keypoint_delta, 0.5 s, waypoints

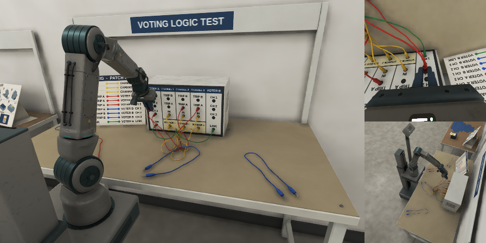R -183 385 1109, 13 86 49, -96 -1 28, 11. Base. Camera 544, -2 39 92, 100 4 0

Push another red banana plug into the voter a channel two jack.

R508500523489499508509499501 B500500500
